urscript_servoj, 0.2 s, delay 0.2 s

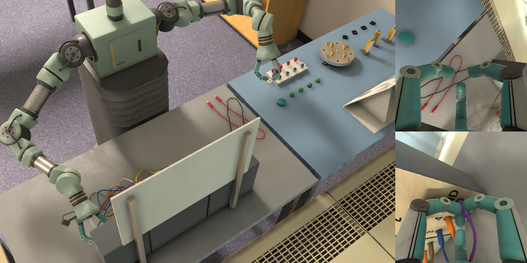R joints 39 62 -51 92 32 -34 -120, 650 -437 912, 89 2 -46, -46 -1 -89, 7, tips 0 -7 129, 12 5 133, -13 5 133. L joints 62 81 -42 113 110 -94 -131, 491 447 1089, 55 -8 -83, 82 -12 56, 26, tips 0 21 133, 18 -10 133, -18 -11 133. Torso joints 381. Base. Camera 1301 -537 2317, -49 37 -79, 57 82 3
servoj([0.6774, 1.0782, -0.8878, 1.6109, 0.5656, -0.5928, -2.1000]) # right
rq_move(243) # right
set_thumb([0.000, -0.007, 0.129]) # right
set_index([0.012, 0.005, 0.133]) # right
set_middle([-0.013, 0.005, 0.133]) # right
servoj([1.0800, 1.4112, -0.7333, 1.9668, 1.9132, -1.6367, -2.2784]) # left
rq_move(208) # left
set_thumb([0.000, 0.021, 0.133]) # left
set_index([0.018, -0.010, 0.133]) # left
set_middle([-0.018, -0.011, 0.133]) # left
set_torso([0.381])
set_base([0.000, 0.000, 0.0000])

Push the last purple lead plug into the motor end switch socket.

servoj([0.7016, 1.0588, -0.9020, 1.5771, 0.5771, -0.5843, -2.1218]) # right
rq_move(255) # right
set_thumb([0.000, -0.004, 0.127]) # right
set_index([-0.002, -0.001, 0.124]) # right
set_middle([0.001, 0.000, 0.124]) # right
servoj([1.0815, 1.4052, -0.7345, 1.9610, 1.9119, -1.6406, -2.2787]) # left
set_thumb([0.000, 0.021, 0.132]) # left
set_base([0.000, 0.000, 0.0003])
